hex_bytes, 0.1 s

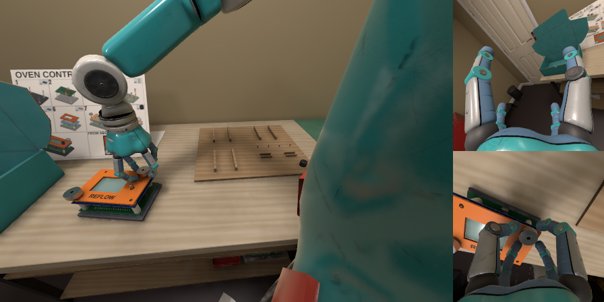R -211 266 280, -2 100 3, 91 3 -41, 38, tips 0 -26 123, 25 0 123, 0 25 123, -25 0 123. L -453 -26 -266, -60 7 80, 78 -17 60, 126, tips 0 73 123, 73 0 123, 0 -73 123, -73 0 123. Base. Head -55 36. Camera 342, 0 59 81, 100 0 0

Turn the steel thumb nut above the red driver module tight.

7FE7FA7FF8077EB6DEB35800800800800800800800800800800800800800800800800800800000800800800800800800800800800800800800800800800800800
